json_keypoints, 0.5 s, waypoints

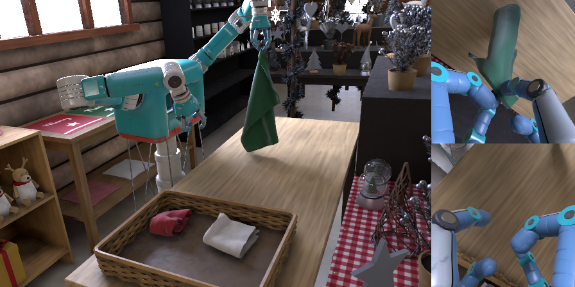R 361 -302 1062, 1 46 -89, 100 1 1, 37, tips 0 -27 121, 19 0 91, 0 23 123, -19 0 91. L 456 100 1266, 4 -3 -100, -100 4 -4, 2, tips 0 5 120, 19 0 91, 0 -10 123, -19 0 91. Base. Camera 988 -1302 1445, -45 82 -36, 89 46 -7
{"right": {"points": [359.9, -356.9, 1168.1, 332.5, -301.8, 1061.2, 389.3, -301.3, 1062.0], "thumb": [0.0, -27.1, 120.7], "index": [19.1, 0.0, 90.9], "middle": [0.0, 23.1, 123.3], "ring": [-19.1, 0.0, 90.9]}, "left": {"points": [451.2, 103.2, 1385.6, 445.0, 100.2, 1265.3, 467.0, 99.4, 1266.2], "thumb": [0.0, 5.3, 120.0], "index": [19.3, 0.0, 91.1], "middle": [0.0, -10.1, 123.3], "ring": [-19.5, 0.0, 91.1]}, "base": [0.0, 0.0, 0.000]}

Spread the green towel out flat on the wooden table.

{"right": {"points": [359.9, -359.0, 1169.0, 332.1, -301.6, 1063.3, 389.7, -301.5, 1063.9], "thumb": [0.0, -27.9, 120.7], "index": [19.2, 0.0, 90.9], "middle": [0.0, 23.4, 123.4], "ring": [-19.2, 0.0, 90.9]}, "left": {"points": [450.4, 76.6, 1391.5, 446.4, 73.0, 1271.2, 466.4, 73.0, 1272.2], "thumb": [0.0, -0.8, 116.1], "index": [19.2, 0.0, 91.5], "middle": [0.0, -1.6, 119.2], "ring": [-19.6, 0.0, 91.0]}, "base": [0.2, 0.0, 0.001]}
